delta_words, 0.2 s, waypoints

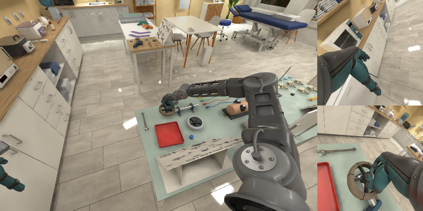R 63 673 612, 1 100 -1, -78 1 63, 3, tips 18 33 106, 19 58 108, 6 45 63, -10 43 56. L -409 375 91, 0 100 0, 86 0 -51, 96, tips 15 12 123, 21 -106 124, 4 -106 125, -13 -107 122. Head -60 47. Camera 766, 0 73 68, 100 0 0

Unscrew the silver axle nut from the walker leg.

R down 1 tipaway 0 open 7t500496500i499507500m500499503r500499503 L right 0 tipaway 0 E501500
